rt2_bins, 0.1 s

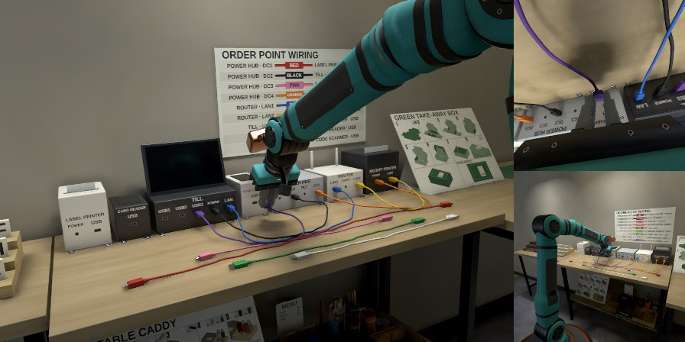R 824 69 59, 57 4 -82, -7 100 0, 16. Camera -97 413 330, 93 -32 -19, -34 -94 -5

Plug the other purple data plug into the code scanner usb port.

0 130 128 128 127 129 129 254
